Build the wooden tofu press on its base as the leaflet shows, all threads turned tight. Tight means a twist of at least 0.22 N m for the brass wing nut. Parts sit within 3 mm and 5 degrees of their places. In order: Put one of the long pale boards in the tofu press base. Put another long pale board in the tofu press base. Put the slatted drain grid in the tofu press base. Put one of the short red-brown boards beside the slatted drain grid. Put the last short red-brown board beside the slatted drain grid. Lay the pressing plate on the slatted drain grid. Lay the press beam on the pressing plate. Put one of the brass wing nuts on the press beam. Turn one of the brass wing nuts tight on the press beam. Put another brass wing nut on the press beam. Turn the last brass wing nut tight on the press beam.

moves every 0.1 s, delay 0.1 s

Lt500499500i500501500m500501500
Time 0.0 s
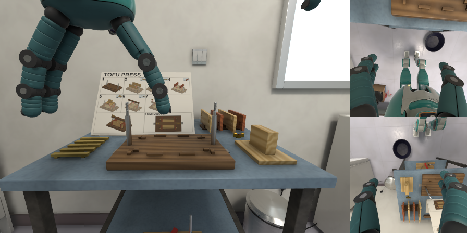C512 R556473296500600500400500496126t500425646i512574647m488574647e611420246 L474504293500600499600500503126t500575645i512426647m488426647e401455290 E498511

L492495501t500491500i500509500m500509500
L480487502t500488500i500512500m500512500
L469480502t500489500i500511500m500511500
L462476502t500492500i500511500m500511500
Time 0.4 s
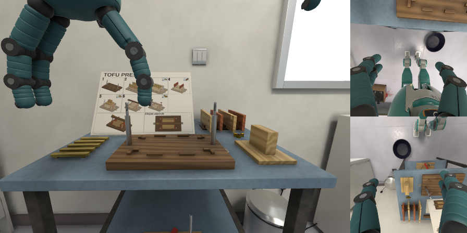C512 R556473296500600500400500496126t500425646i512574647m488574647e611420246 L469501293500600499600500503112t500565646i512436647m488436647e397454287 E498511

L459473503t500493500i500511500m500511500
L458472504t500494500i500511500m500511500
L458473503t500494500i500511500m500511500
L458474503t500494500i500511500m500511500
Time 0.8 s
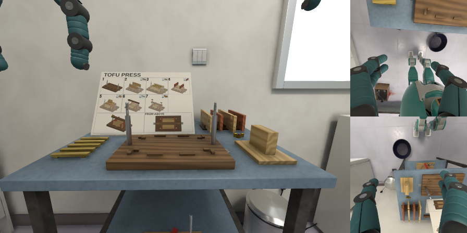C512 R556473296500600500400500496126t500425646i512574647m488574647e611420246 L451489295500600500600500503090t500556646i512449647m488449647e383450275 E498511

L461475503t500493500i500511500m500511500e480490471
L467478503t500492500i500511500m500511500
L478486502t500491500i500512500m500512500
L491494501t500491500i500505500m500505500
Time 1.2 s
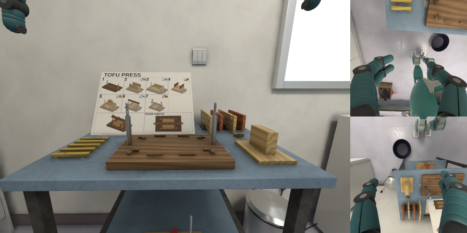C512 R556473296500600500400500496126t500425646i512574647m488574647e611420246 L435479296500600499600500504069t500548646i512462647m488462647e375447263 E498511

Lt500491500i500505500m500505500
Lt500490500i500504500m500504500
Lt500499499i500502499m500502499
Lt500486497i500513497m500513497
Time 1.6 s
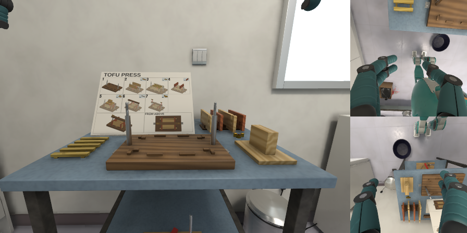C512 R556473296500600500400500496126t500425646i512574647m488574647e611420246 L434478296500600499600500503051t500537646i512468647m488468647e374446262 E498511

Lt500495500i500501500m500501500
B502502500
Lt500501501 B506506500
B511512500
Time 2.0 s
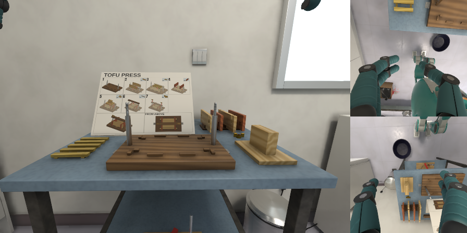C512 R556473296500600500400500496126t500425646i512574647m488574647e611420246 L434478296500600499600500503043t500531646i512471647m488471647e374446262 E498511

B517518500
B522524500
B525528500
B528531500
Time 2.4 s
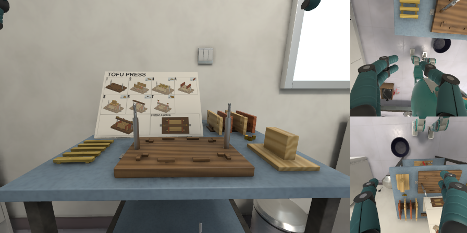C512 R556473296500600500400500496126t500425646i512574647m488574647e611420246 L434478296500600499600500503044t500531646i512470647m488470647e374446262 E498511

B531534501
B532535501
B533536500
B532535500
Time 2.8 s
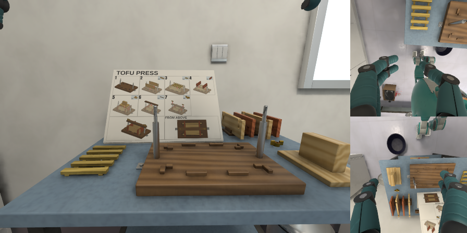C512 R556473296500600500400500496126t500425646i512574647m488574647e613420244 L434478296500600499600500503044t500531646i512470647m488470647e376446260 E498511

B531534500
B529531500
B526528500
B521524501
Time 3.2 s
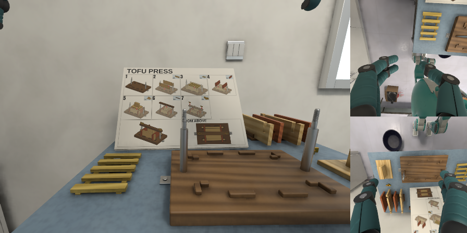C512 R556473296500600499400500496126t500425646i512574647m488574647e613420244 L434478296500600499600500503044t500531646i512470647m488470647e376446260 E498511

B517519500
B512513500
B507508500
hold
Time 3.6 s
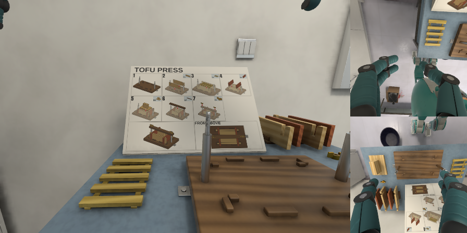C512 R556473296500600499400500496126t500425646i512574647m488574647e612420245 L434478296500600499600500503044t500531646i512470647m488470647e375446261 E498511

hold
hold
hold
hold
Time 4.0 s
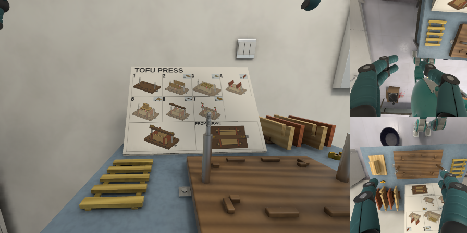C512 R556473296500600500400500496126t500425646i512574647m488574647e611420246 L434478296500600499600500503044t500531646i512470647m488470647e374446262 E498511

hold
hold
hold
E495501
E473503
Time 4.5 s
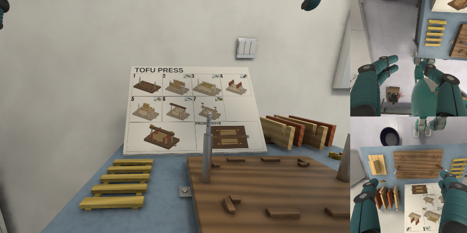C512 R556473296500600500400500496126t500425646i512574647m488574647e611420246 L434478296500600499600500504044t500531646i512470647m488470647e374446261 E498511

E442506
E411509
E394511
E396511
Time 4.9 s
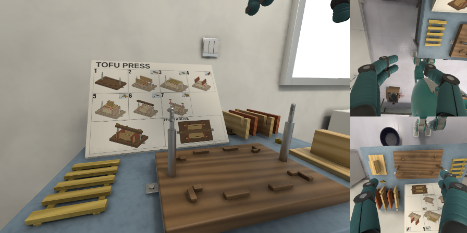C513 R537472309500600500404500471126t500425646i512574647m488574647e603419274 L419478278500600499596500529044t500531646i512470647m488470647e369446230 E484513

E419508
hold
hold
hold
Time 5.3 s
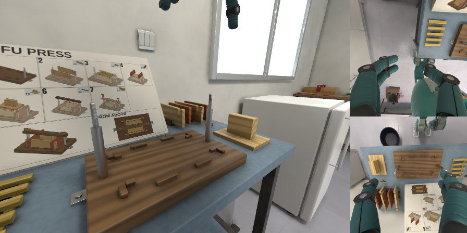C515 R508471317500600500419500441126t500425646i512574647m488574647e582418306 L407477249500600499581500559044t500531646i512470647m488470647e376445187 E464515

hold
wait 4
R501500501
R502499503500501500500
R504497505501502501500
